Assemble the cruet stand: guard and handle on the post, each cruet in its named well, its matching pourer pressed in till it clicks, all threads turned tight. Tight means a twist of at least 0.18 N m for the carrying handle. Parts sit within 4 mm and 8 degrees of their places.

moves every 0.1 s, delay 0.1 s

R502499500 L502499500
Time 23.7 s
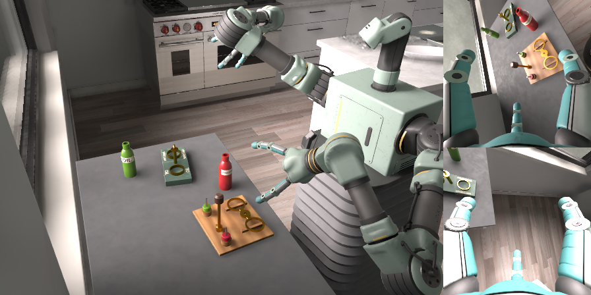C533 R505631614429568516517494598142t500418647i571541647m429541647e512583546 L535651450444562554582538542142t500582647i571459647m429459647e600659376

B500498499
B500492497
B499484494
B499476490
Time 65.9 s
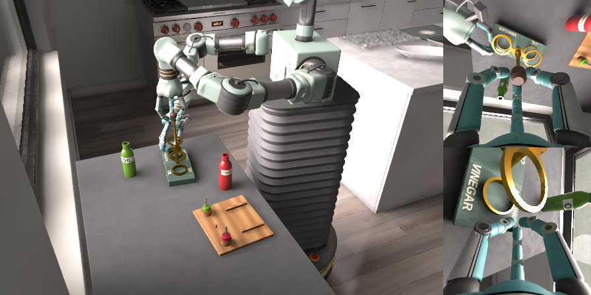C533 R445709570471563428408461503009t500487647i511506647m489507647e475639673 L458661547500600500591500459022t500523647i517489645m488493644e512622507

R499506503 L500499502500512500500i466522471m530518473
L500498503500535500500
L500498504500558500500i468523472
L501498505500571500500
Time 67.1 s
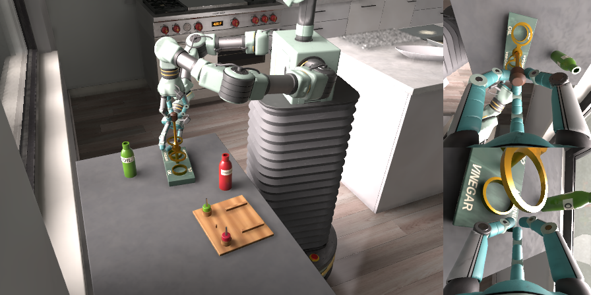C533 R445709569471563428408461503009t500487646i511506647m489507647e475639673 L459662549500600499427500432019t500521646i515488644m489493643e515611507

L503498498500577500500
L502498497500576500500
L501498496500576500500i469526471m529517475
L501498496500576500500
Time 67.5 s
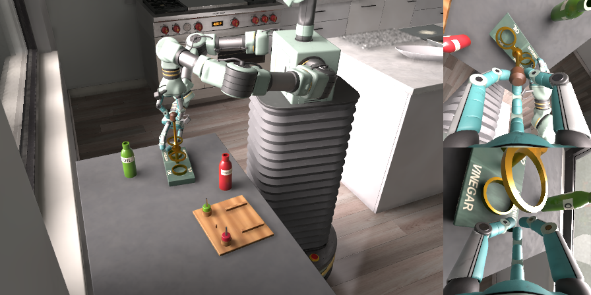C533 R445709570471563428408461503009t500487647i511506647m489507647e475639673 L460662549500600500401500514019t500521646i515488644m489493643e516607506

Rt500495502 L500498496500577500500
L499498496500577500500
L498498496500577500500
L497498497500577500500i470527471
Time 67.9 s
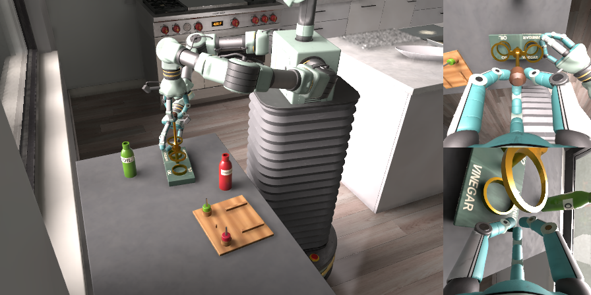C533 R445709570471563428408461503009t500488646i511506647m489507647e475639673 L461662548500600500448500586019t500521646i515489644m489493643e518604506

L496498498500577500500t500468480m528517476
L496498498499577500500i471527472m527516477
L495498499499577500500t500481491i481515487m517510489
L495498501499577500500t500498499i498502499m502501499
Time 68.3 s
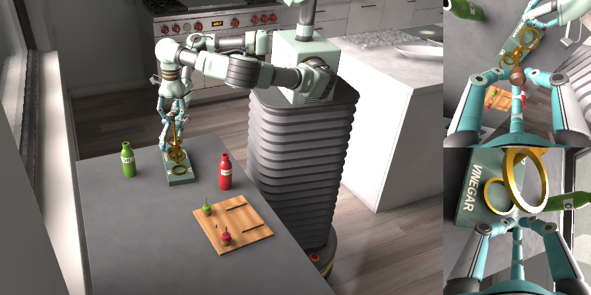C533 R445709569471563428408461503009t500488646i511506647m489507647e475639673 L460662547500600500534500594020t500522646i515489644m489493643e518602507

L496498502500554500500t500501500i501499500m499499500
L499499502500508500500t500502500i502499500m498498500e497504502
L501499503500463500500t500502500i503499500m498498500
L502499503500435500500t500504499i505498500m493495500
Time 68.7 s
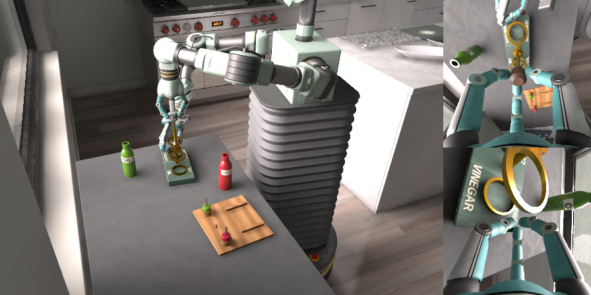C533 R445709570471563428408461503009t500488646i511506647m489507647e475639673 L459662547500600500573500568025t500525647i517487645m486492644e517601508

L501499503500425500500t500505499i506498501m490495501
L501499503500423500500t500503500i505499501m489495502
L500500503500423500500i504499501m494497502
L500499502500423501500t500499501
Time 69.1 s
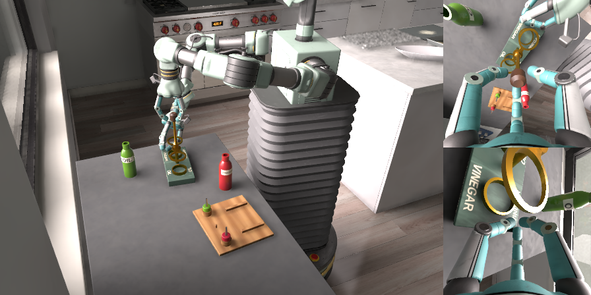C533 R445709570471563428408461503009t500488646i511506647m489507647e475639673 L459662548500600500498500600039t500530646i523486646m476486645e517604507

L500499501500423501500i502500501
L501499501500423500500
L501499501500423500500e496511500
L501499501500424500500
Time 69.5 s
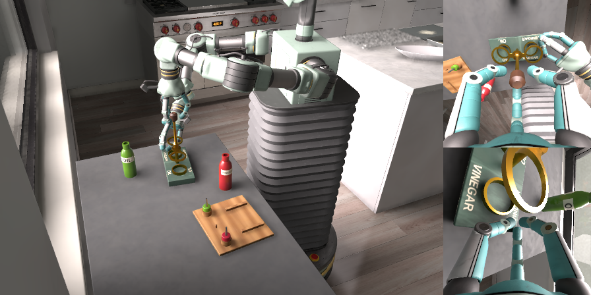C533 R445709570471563428408461503009t500488646i511506647m489507647e475639673 L459661548500600500421500561041t500529647i525486647m475485646e516606507

L501499501500424500500
L501500501500423500500
L500499501500423500500
L500499500500423500500e495514501
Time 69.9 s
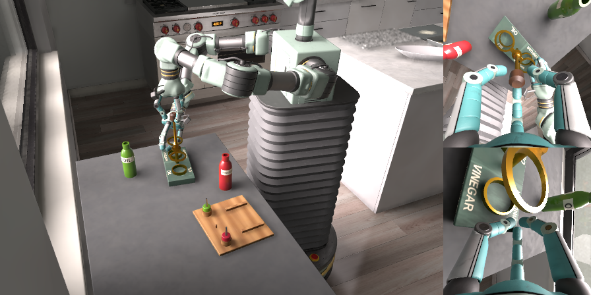C533 R445709570471563428408461503009t500488646i511506647m489507647e475639673 L459661548500600500403500477041t500528647i525486647m475485646e515609506

L500499500500423500500
L501499500500423500500
L501499501500423500500t500499500i499500500m501501500
Rt500494503 L501499501500423500500
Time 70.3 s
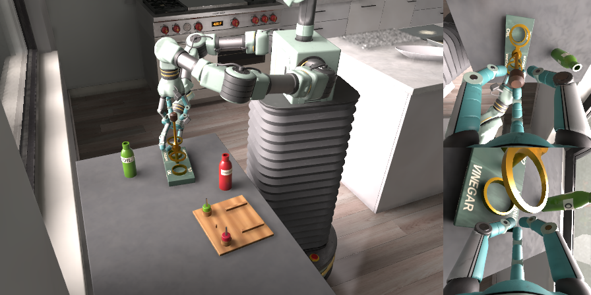C533 R445709570471563428408461503009t500488646i511506647m489507647e475639673 L459661548500600500456500410041t500528647i525486647m475485646e514614506

L500499501500423500500m500501500
L500499501500423500500t500492497i491506496m508505497
L500499501500424500500t500497500i498501500m501501500
L501499501500424500500t500496501i492505501m508504501e494518504
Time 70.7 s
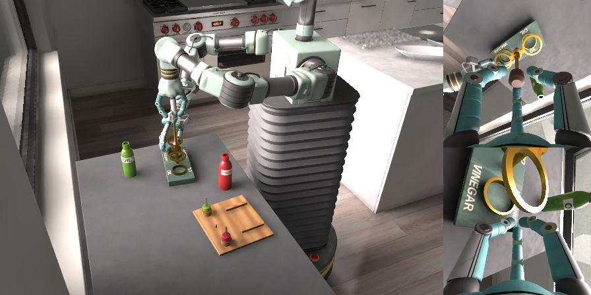C533 R445709570471563428408461503009t500488646i511506647m489507647e475639673 L459661548500600500543500410032t500524646i521488645m479488645e513618506

L501500501500435500500t500498502i499500502
L501499501500457500500t500496501i497502501m503501501
L500499500t500496499i497501499m502501499
Lt500487494i483510491m515509491
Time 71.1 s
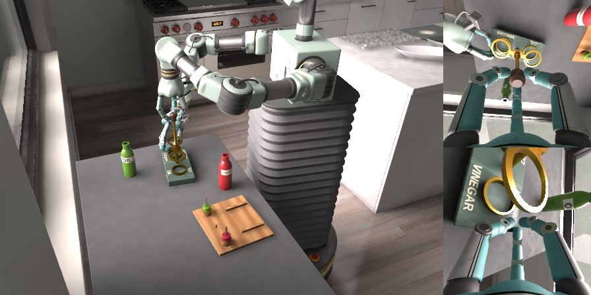C533 R445709570471563428408461503009t500488647i511506647m489507647e475639673 L459661548500600500590500457026t500521647i519489647m482489647e512622507

Rt500494502 Lt500480489i474515483m525515483
Li475514484m523514485
Lm523514485
Lt500480489i474515482m524515483
L500498501500511500500t500477486i470517478m528517479
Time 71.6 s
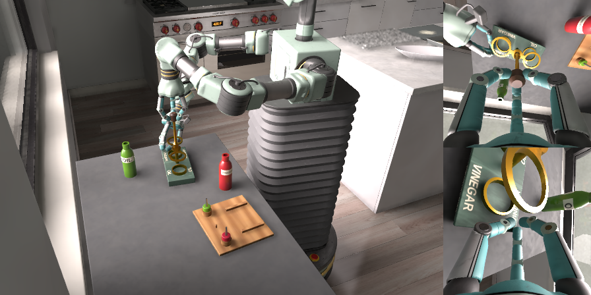C533 R445709569471563428408461503009t500488646i511506647m489507647e475639673 L459662548500600500591500459022t500519646i516490646m484490645e512622507

L500498501500535500500t500476486i469518477m529518478
L500498501500557500500t500475485i468518476m530519477
L500498501499571500500t500474485i468519475m531519477
Rt500494503 L500498501499575500500t500472482i465521470m534520472
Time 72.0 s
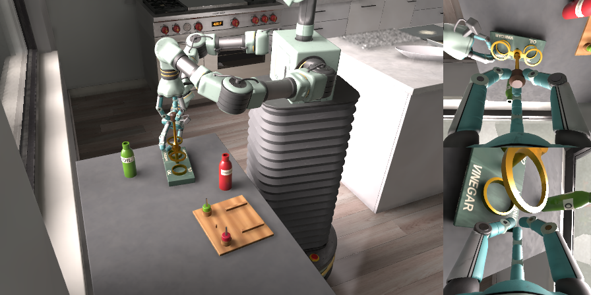C533 R445709569471563428408461503009t500488646i511506647m489507647e475639673 L459662548500600500567500426021t500519646i516490646m485490645e513619506

L500498501500576500500t500469480i462522467m536522469
L501498501500576500500
L501498501500577500500
L501498501500577500500
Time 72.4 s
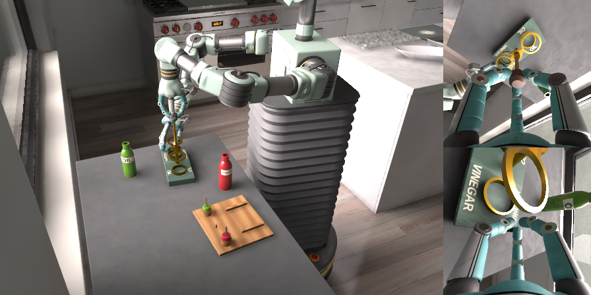C533 R445709570471563428408461503009t500488646i511506647m489507647e475639673 L459662548500600500496500400021t500519646i516490646m485490645e514615506

L500498501500577500500
L500498501500577500500
L500498501500577500500e502492502
L501498501500577501500
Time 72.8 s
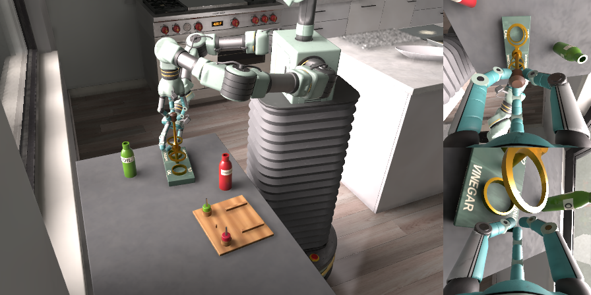C533 R445709570471563428408461503009t500488646i511506647m489507647e475639673 L459662548500600500414500450021t500519646i516490646m485490645e515610506

L501498500500577501500
L501498500500577500500
L500498500499577500500
L500498501499577500500
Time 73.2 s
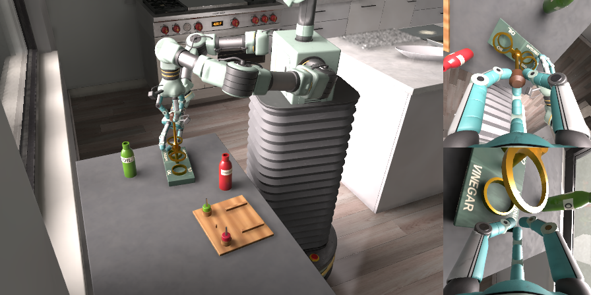C533 R445709570471563428408461503009t500488646i511506647m489507647e475639673 L459662548500600500406500535021t500519646i516490646m485490645e516607506

L500498501500577500500
Rt500494503 L501498501500577500500
L501498500500577500500
L500498501500577500500t500470481i463522468m535521470
